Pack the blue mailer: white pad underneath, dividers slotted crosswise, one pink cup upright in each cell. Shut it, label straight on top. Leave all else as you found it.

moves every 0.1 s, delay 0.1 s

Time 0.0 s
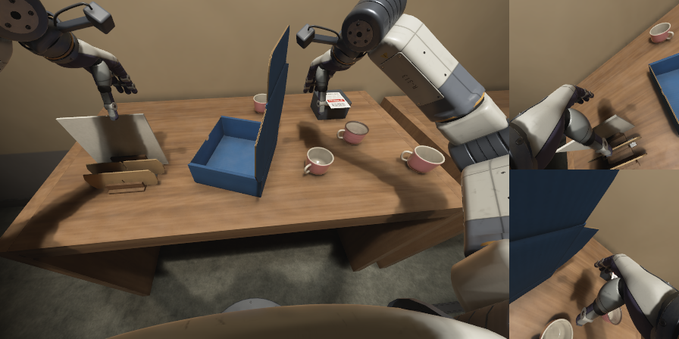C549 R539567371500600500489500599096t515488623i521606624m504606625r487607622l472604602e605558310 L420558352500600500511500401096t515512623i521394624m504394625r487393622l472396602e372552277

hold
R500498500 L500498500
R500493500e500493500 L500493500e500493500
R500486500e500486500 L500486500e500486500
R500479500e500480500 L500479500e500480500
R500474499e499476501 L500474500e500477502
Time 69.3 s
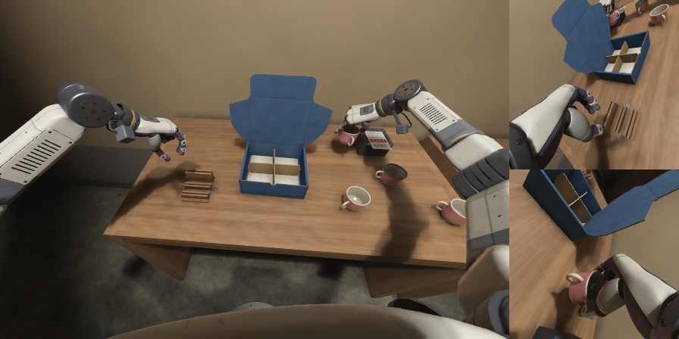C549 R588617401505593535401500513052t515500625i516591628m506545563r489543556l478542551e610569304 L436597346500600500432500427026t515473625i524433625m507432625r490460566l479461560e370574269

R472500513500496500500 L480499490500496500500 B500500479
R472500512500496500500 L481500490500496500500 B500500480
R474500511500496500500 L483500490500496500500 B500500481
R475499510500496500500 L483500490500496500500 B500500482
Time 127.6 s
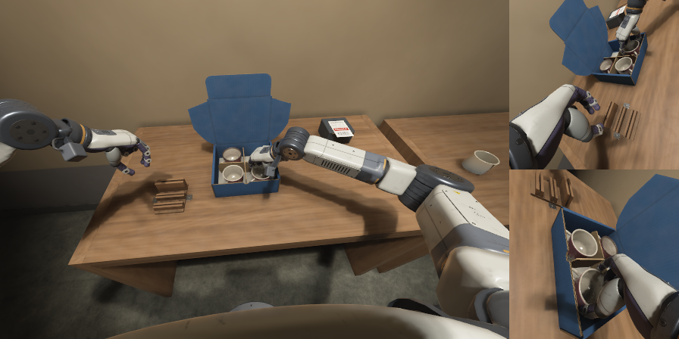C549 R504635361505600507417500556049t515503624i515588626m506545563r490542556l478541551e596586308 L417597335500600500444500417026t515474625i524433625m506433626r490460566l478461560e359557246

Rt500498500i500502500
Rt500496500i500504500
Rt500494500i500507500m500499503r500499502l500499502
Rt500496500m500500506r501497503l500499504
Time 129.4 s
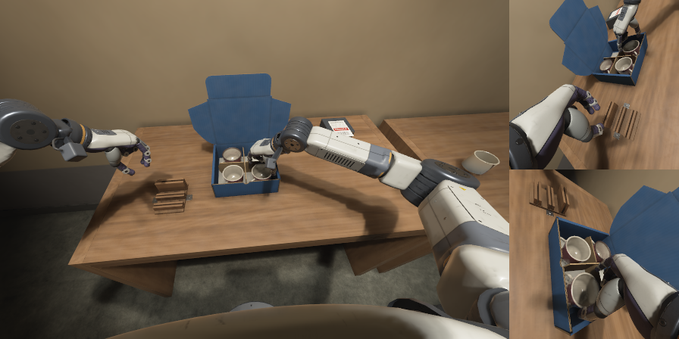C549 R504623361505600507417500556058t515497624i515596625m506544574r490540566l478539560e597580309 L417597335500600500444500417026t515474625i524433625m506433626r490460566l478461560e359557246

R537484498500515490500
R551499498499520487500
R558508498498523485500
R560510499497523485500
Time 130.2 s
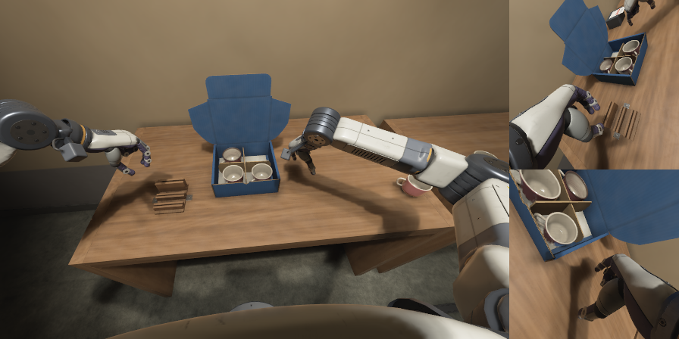C549 R546622359539591490462526589058t515497624i515596625m506544574r490540566l478539560e610573302 L417597335500600500444500417026t515474625i524433625m506433626r490460566l478461560e359557246

R561508499493519489500
R561507498495518492500
R563505497497516494500
R563503497499515496500e522489477
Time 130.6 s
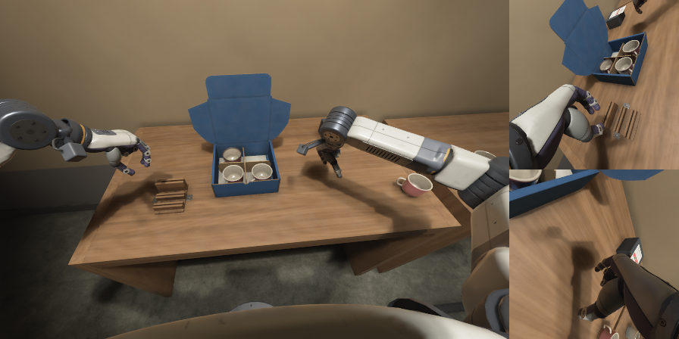C549 R572625358545584471491537592058t515497624i515596625m506544574r490540566l478539560e617571296 L417597335500600500444500417026t515474625i524433625m506433626r490460566l478461560e359557246

R563501495502513497500
R563499495505512499500
R563497493508510500500
R563496493510509500500
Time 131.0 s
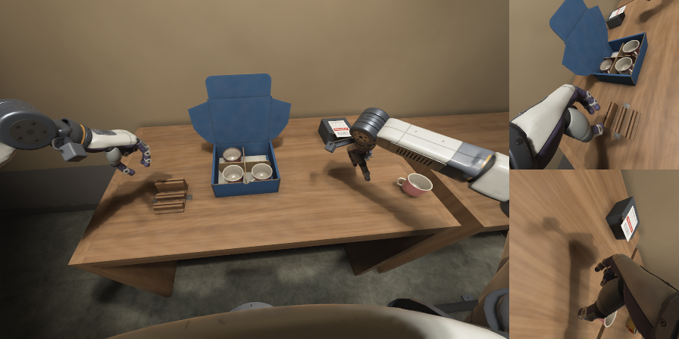C549 R597625356542584465510534594058t515497624i515596625m506544574r490540566l478539560e627566283 L417597335500600500444500417026t515474625i524433625m506433626r490460566l478461560e359557246

R563495492512508501500
R563494491513507501500
R562494491514507501500
R562495491515506501500
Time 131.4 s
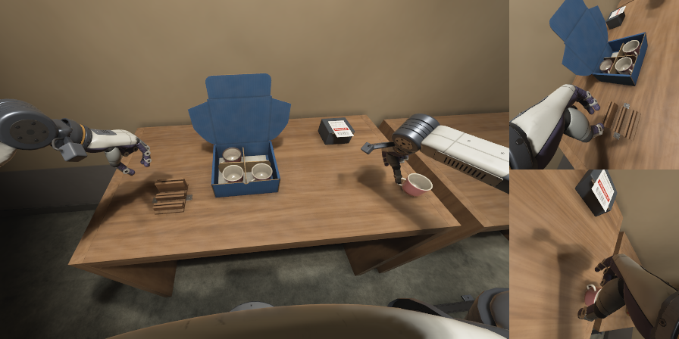C549 R623623353537590476520518596058t515497624i515596625m506544574r490540566l478539560e636559265 L417597335500600500444500417026t515474625i524433625m506433626r490460566l478461560e359557246

R557498492514506501500
R550502492512505501500
R530510495507503500500
R513515498
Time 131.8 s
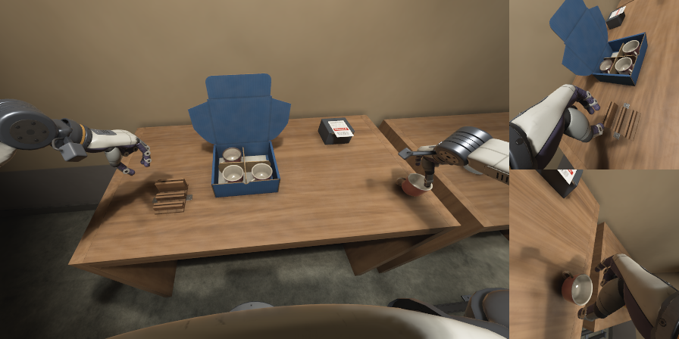C549 R645623351534593489527501596058t515497624i515596625m506544574r490540566l478539560e638553254 L417597335500600500444500417026t515474625i524433625m506433626r490460566l478461560e359557247

R501512501
R499505501
hold
hold
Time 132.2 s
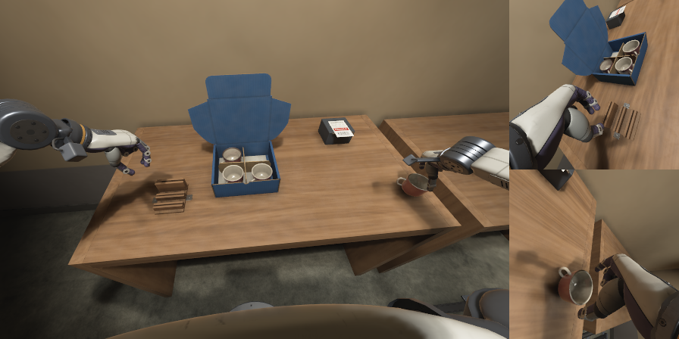C549 R646627351535593490528500596058t515497624i515596625m506544574r490540566l478539560e638554255 L417597335500600500444500417026t515474625i524433625m506433626r490460566l478461560e359557246

hold
R500505501500501500500t500495500i500505500
R500510502500502500500
R500517502500502500500
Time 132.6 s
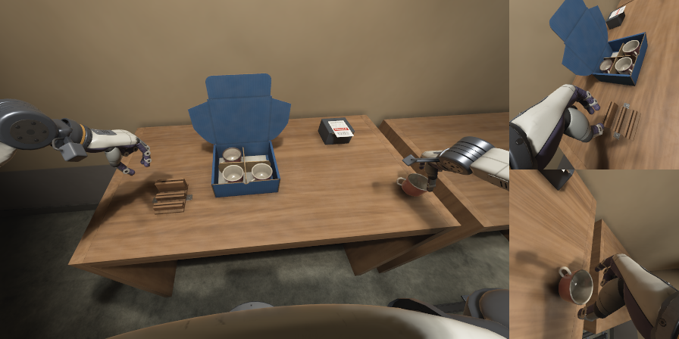C549 R646628351535593490528500596063t515494624i515600625m506544574r490540566l478539560e638554256 L417597335500600500444500417026t515474625i524433625m506433626r490460566l478461560e359557246

R500521501
R500519500
R500514500
hold
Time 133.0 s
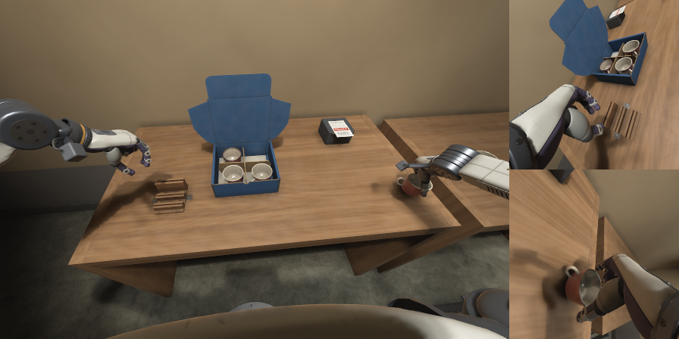C549 R646636351534593489530500595065t515492624i515600625m506544574r490540566l478539560e637557258 L417597335500600500444500417026t515474625i524433625m506433626r490460566l478461560e359557246

R500502500
R500500500
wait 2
Rt500506500i500497500
Ri500497500
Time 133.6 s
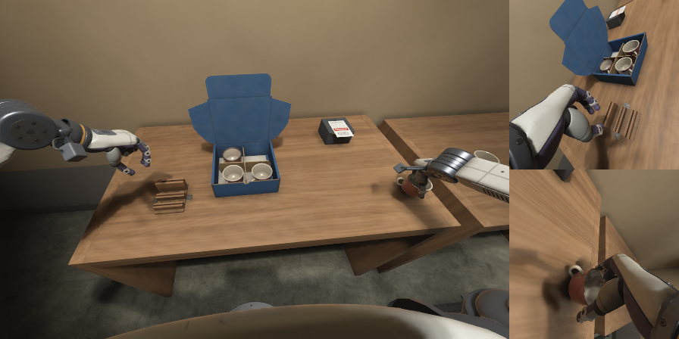C549 R646637351534593489530500595062t515494624i515599626m506544574r490540566l478539560e637557258 L417597335500600500444500417026t515474625i524433625m506433626r490460566l478461560e359557246

Rt500505500
Rt500505500i500506498
Rt500505500
Rt500501500
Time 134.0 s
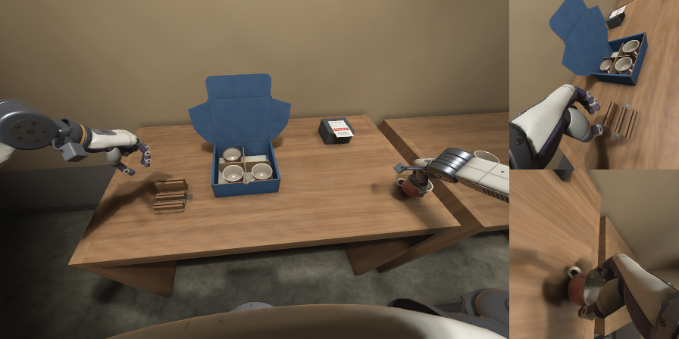C549 R646637351534593489530500595054t515501624i515596626m506544574r490540566l478539560e637557258 L417597335500600500444500417026t515474625i524433625m506433626r490460566l478461560e359557246

Rt500505501i500499500l501500499
Rt500510501i500493501m500500497r500500498l501500497
Rt500515501i500489502r500500497
Rt500515500m500500497r500500497l501500497
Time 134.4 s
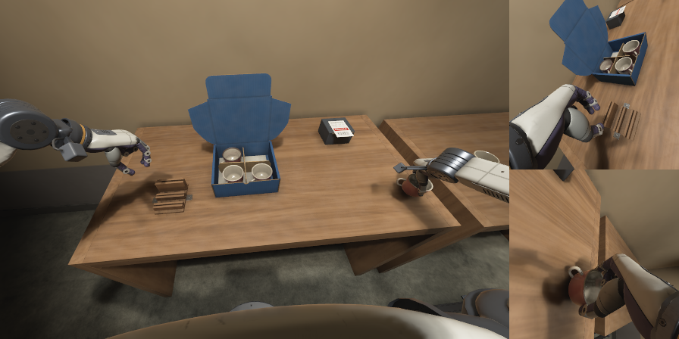C549 R646637351534593489530500595051t515502625i515593627m506544572r490540564l479539557e637557258 L417597335500600500444500417026t515474625i524433625m506433626r490460566l478461560e359557246

R500496500i500493501m500500497r500500497
R500489500m500500497r500500497l500500498
R500474500t501514500m500500497r500500497l500500498
R500457500m500500497r500500497l500500498
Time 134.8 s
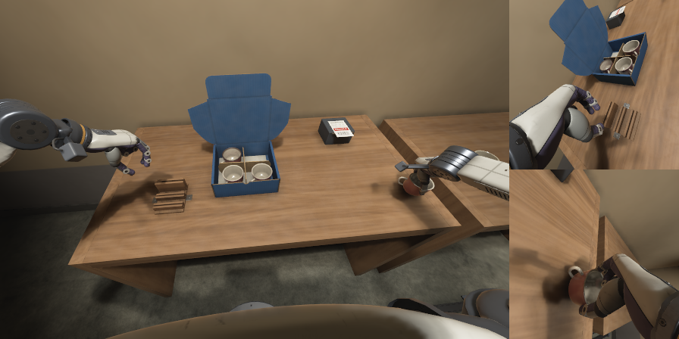C549 R646632351534593489530500595051t515503625i515593627m506544568r490539560l479539555e637556257 L417597335500600500444500417026t515474625i524433625m506433626r490460566l478461560e359557246

R491448502500499500500
R478448506499497500500m500500497r500501498l500501498
R462461511498494500500
R450478515497492500500
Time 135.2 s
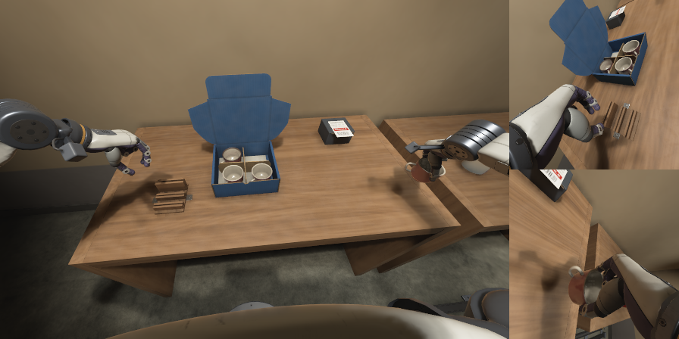C549 R638613353535593490526501597051t516503625i515593627m506544564r491540558l479540552e638553256 L417597335500600500444500417026t515474625i524433625m506433626r490460566l478461560e359557247

R442491518497491500500m500501498r499501499l500501499
R440497518497490499500e493513531
R439498518498490499500e489511536
R439497518498490499500r500502499l500501499
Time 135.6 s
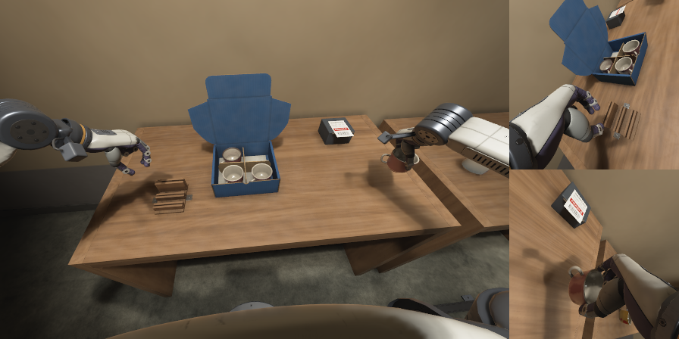C549 R614610360537592491512504599051t516503625i515593627m506545563r490541557l478541551e635558268 L417597335500600500444500417026t515474625i524433625m506433626r490460566l478461560e359557246

R439497518497490500500
R439498517497489500500
R439498517498488500500
R439499516499487500500
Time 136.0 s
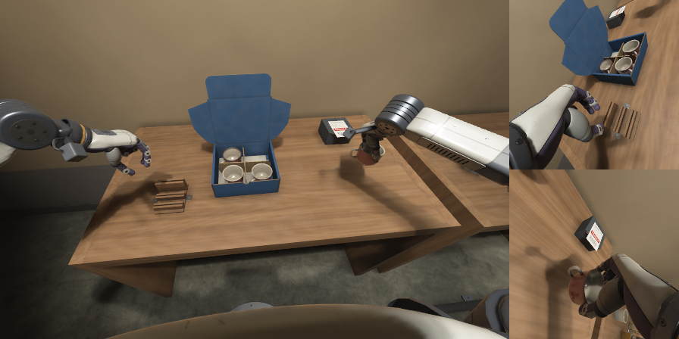C549 R589610367539592494497508600051t516503625i515593627m506545562r490543556l478542551e627564284 L417597335500600500444500417026t515474625i524433625m506433626r490460566l478461560e359557246

R440499515500487500500
R440500514500486500500
R440500513500484500500e474505531
R439501513501483500500
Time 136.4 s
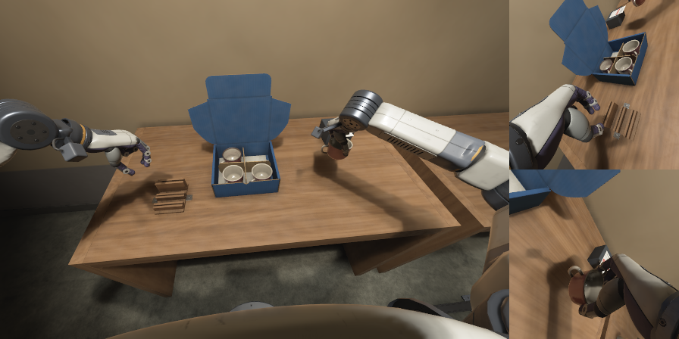C549 R565610373540592501477508597051t516503625i515593627m506545562r490543556l478542551e616568297 L417597335500600500444500417026t515474625i524433625m506433626r490460566l478461560e359557246

R439501512501482501500
R439502511502481502500
R439503511502479503500
R440504510502479503500e472504520
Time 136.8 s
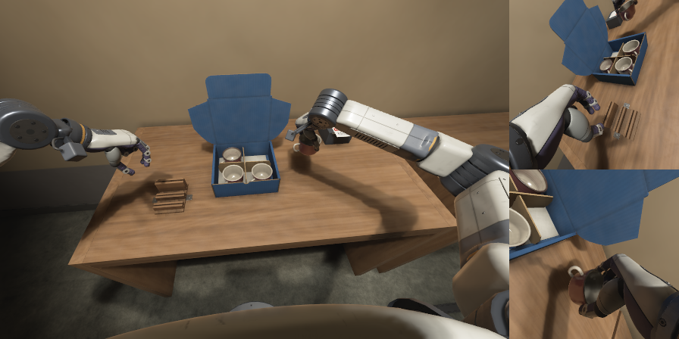C549 R540610378536592514452506588051t516503625i515592627m506545562r490543556l478542551e605571307 L417597335500600500444500417026t515474625i524433625m506433626r490460566l478461560e359557246

R440503510502479503500
R440502510502479503500
R443504509501480502500
R447503509501481502500
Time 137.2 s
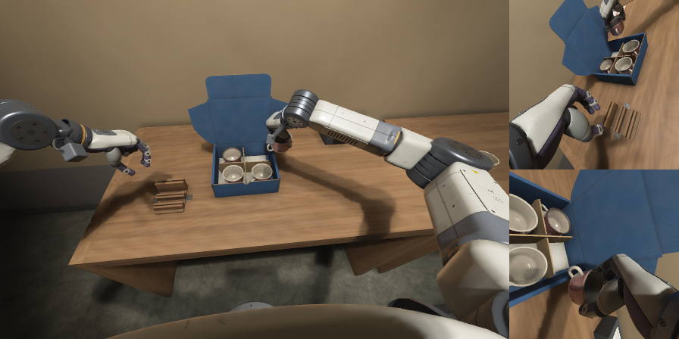C549 R515612383527593525429502570051t516503625i515592627m506545562r490543556l478542551e592573315 L417597335500600500444500417026t515474625i524433625m506433626r490460566l478461560e359557246

R457502508501485502500
R471501505501490502500
R484500503500494502500
R494500501
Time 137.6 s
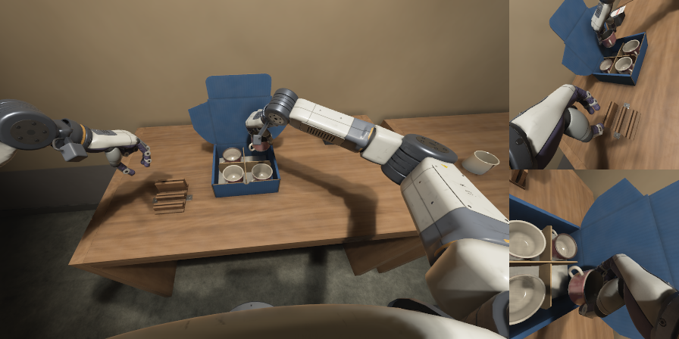C549 R502613385521593529418500557051t516503625i515592627m506545562r490543556l478542551e584574318 L417597335500600500444500417026t515474625i524433625m506433626r490460566l478461560e359557246

hold
hold
hold
R500507499500502500500
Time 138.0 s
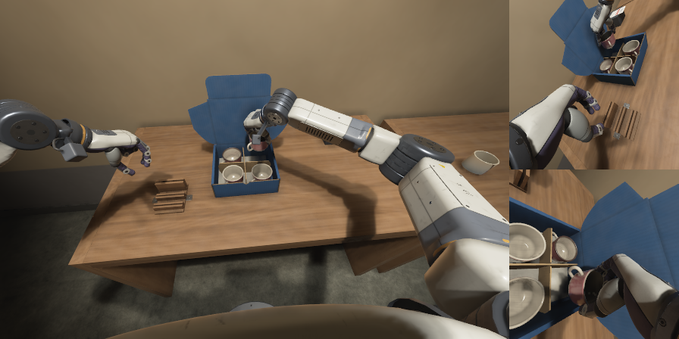C549 R501613385520593529418500557051t516503625i515592627m506545562r490543556l478542551e583574318 L417597335500600500444500417026t515474625i524433625m506433626r490460566l478461560e359557246

R500517498500503500500
R500529498e499511497
R500536500501501500500e499513496
R500537500
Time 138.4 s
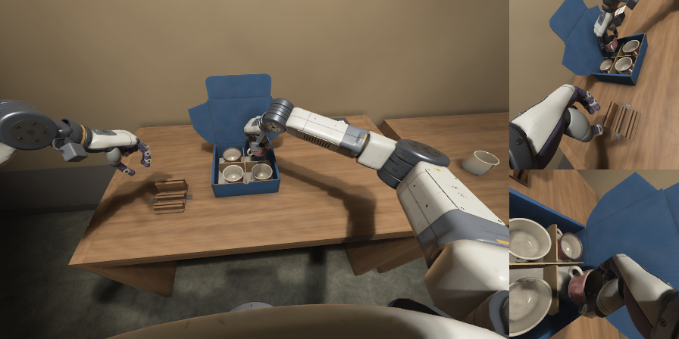C549 R501623385521593529420500559051t516503625i515592627m506545562r490543556l478542551e583578317 L417597335500600500444500417026t515474625i524433625m506433626r490460566l478461560e359557246

R500533499
R500524500500500500500
R500516499
R500507500
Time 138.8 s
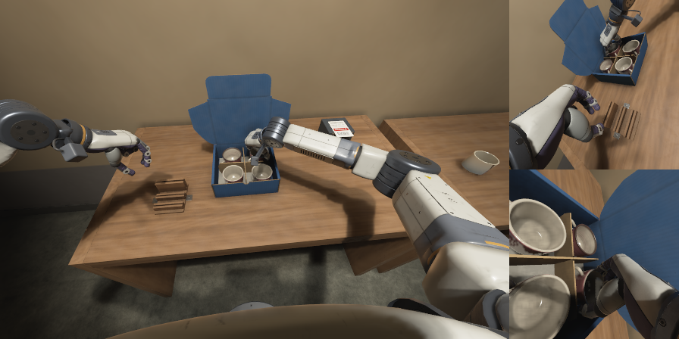C549 R501634385521593529420500560051t516503625i515592627m506545562r490543556l478542551e582583316 L417597335500600500444500417026t515474625i524433625m506433626r490460566l478461560e359557246

R500502500
hold
hold
Rt498499501i502501500
Rt497502501i503503500
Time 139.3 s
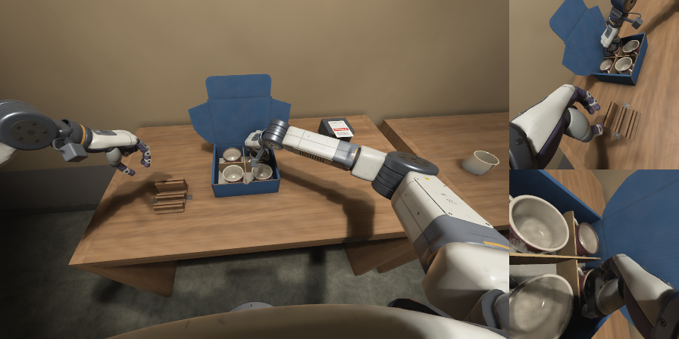C549 R501635385521593529420500560052t515502625i516592627m506545562r490543556l478542551e582584316 L417597335500600500444500417026t515474625i524433625m506433626r490460566l478461560e359557246

Rt497502501i503504499
Rt498500501i503502500
Rt499497500i500497501
Rt499490498i499497501
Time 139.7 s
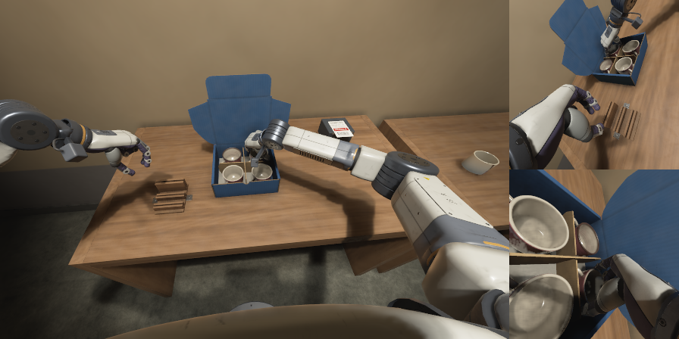C549 R501635385521593529420500560055t512500626i519595627m506545562r490543556l478542551e582584316 L417597335500600500444500417026t515474625i524433625m506433626r490460566l478461560e359557246

R500501500t500492498i498498500
Ri497498500
Rt501498499i497500500
Rt501498499i497504499
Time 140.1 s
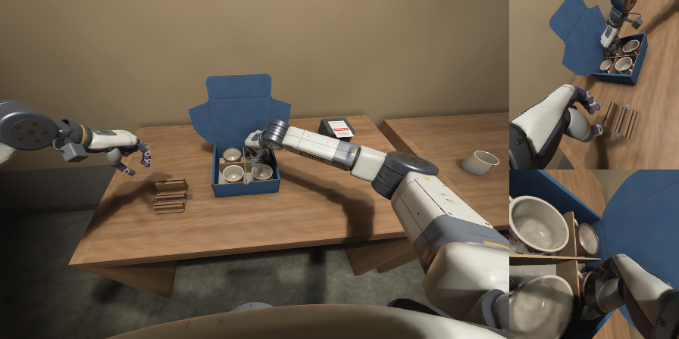C549 R501635385521593529420500560058t513495625i516591628m506545562r490543556l478542551e582584316 L417597335500600500444500417026t515474625i524433625m506433626r490460566l478461560e359557246

Rt501498499i499507499
Rt502499499i501502499
Rt502499500i502501500
Rt502501501i502501500 Lt500501500i500498501m500501499
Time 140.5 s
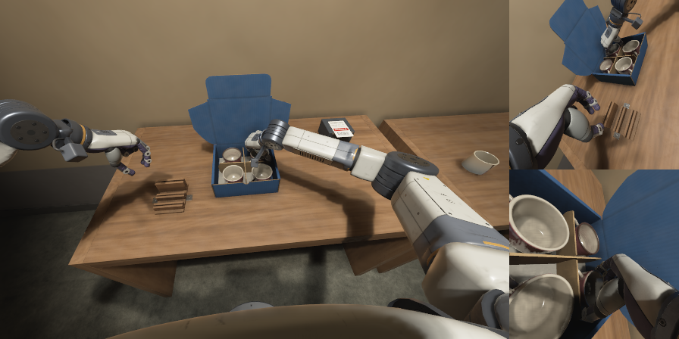C549 R501635385521593529420500560060t515494624i516593627m506545562r490543556l478542551e582584316 L417597335500600500444500417026t515474625i524433625m506433626r490460566l478461560e359557246

Rt499502501 Lt500509501i499488502m500508494
Rt497501500i501505499 Lt500522502i497475502m499521476
Ri502505499 Lt500530500i495469499m500521462
Ri503504500 Lt500528497i495475496m500511461
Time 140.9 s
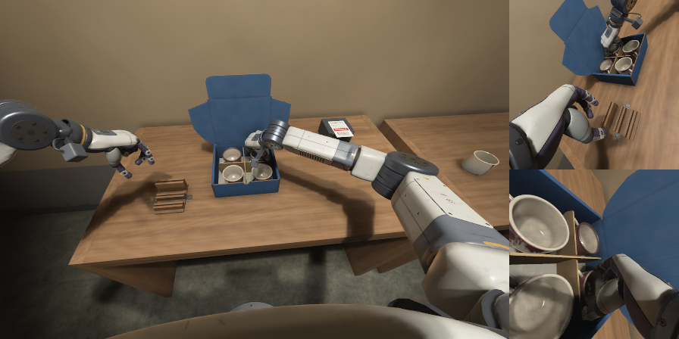C549 R501635385521593529420500560061t513495624i518598627m506545562r490543556l478542551e582584316 L417597335500600500444500417050t515495627i521407628m505454600r490460566l478461560e359557246

Rt499499500i502504499 Li494487496m501502479
Rt499498500 Li496495498m501502492
Ri500501500 Lt500503499m500501495
Rt499497499i500501500 Lm500500496
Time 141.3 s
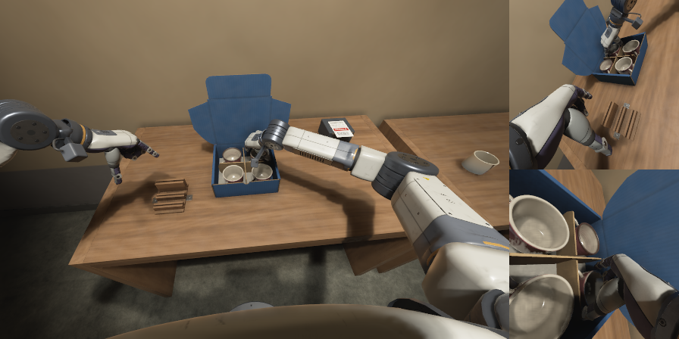C549 R501635385521593529420500560063t513495625i520601626m506545562r490543556l478542551e582584316 L417597335500600500444500417071t515512623i515394624m506457577r490460566l478461560e359557246

R500496500t500496499 L503498502502500499500t500489501i500512502
R500488500 L508496504504500498500t500484502
R501478500t500496498 L517491509509500495500t500486501i500513501
R501470500t500498499 L529486516515500492500t500489500i500511500
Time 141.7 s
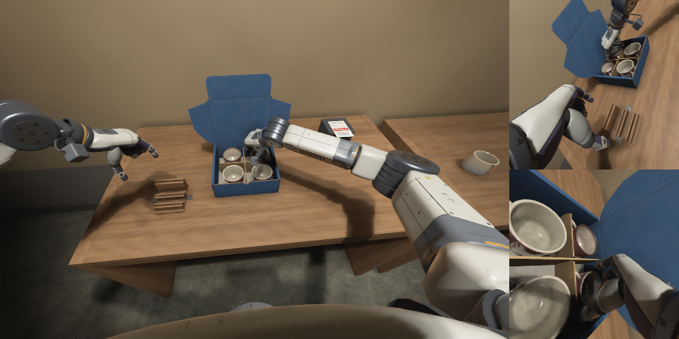C549 R501631385521593529420500560065t514493624i520601626m506545562r490543556l478542551e582582316 L420596337503600506444507417051t515498625i515407626m506457574r490460566l478461560e359558247

R505465498499501500500 L540481522521499490500t500490500i500511500
R512464493498502501500t500500499 L547478527524499488500t500489500i500510500
R526473486496504502500t499502501i501501500e526484494 L550477528525499487500t500500499i500502500
R540486478494507503500t498502501i501502500 L550476529525498487500t500496499i500504499m500500499r500500499l501500499
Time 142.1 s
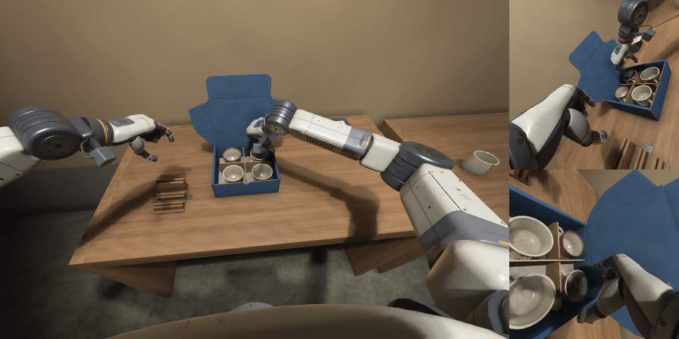C549 R506617382521594526421500562066t514492624i520601626m506545562r490543556l478542551e588576316 L438587348517591536449540424034t515487625i515419626m506457574r490460566l478461560e361561253

R551497472492509504500t498502501 L550475531521495489500t500498500i500505500m500500499r500501500l501500500
R553501469492509504500 L549473533516492492500t500496500i500505500m501500500r500500501
R554502469491509505500i500503499 L547471537510488495500t500496500i500503500m500500501r500500501e538524560
R555501470491510505500 L544469540504484497500t500495500i500505500m499500500r500499499e546512566
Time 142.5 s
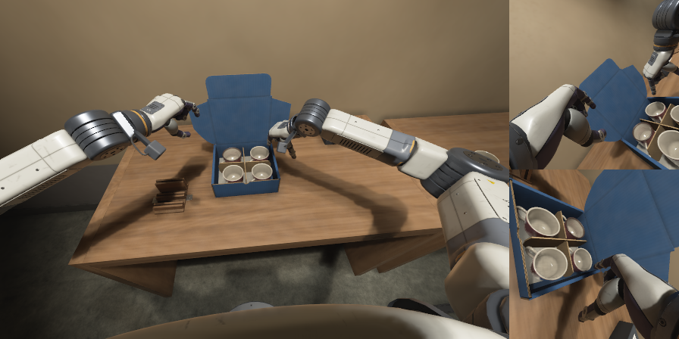C549 R527617370518597514430503571064t512494624i521602626m506545562r490543556l478542551e607574305 L458576363523578558462562431029t515484624i515424625m507457574r490460567l479461560e371572272

R555498473491512507500 L541466543497480499500t500498500i500501500m499500500r500500499
R555495476490515509500 L540465545491477500500t500496499i500505499m500500499l500500499
R548488487489519513500 L537465543487476501500t500501500i500498500m501500500l499500500
R534481502489523516500 L533468540486477500500t500501500l499500500
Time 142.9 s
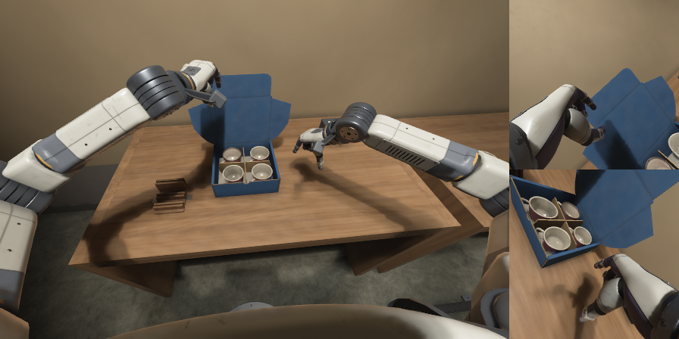C549 R548614360506600498445505584065t512494624i521603625m506545562r490543556l478542551e623570289 L474562380507583555485555418023t515480624i515427625m506457574r490460566l479461559e397567300

R514474519491525518500 L525475532488482500500m500500501l500500501
R497470533493526518500 L516483522492487499500l501500500
R484468541496524518500e483500524 L507491512495492500500
R477468544498523517500e479499528 L501496505
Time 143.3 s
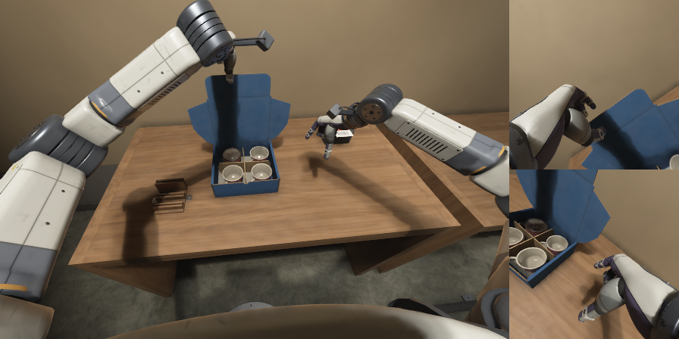C549 R548603371478597490476505597065t512494625i521603625m506545562r490543556l478542551e621569292 L482554389499590544503544410026t515482624i515424625m506457574r490460566l479461560e415557310

R475468545500523517500
R475469544502522516500
R477471541503520515500
R479474537504519514500
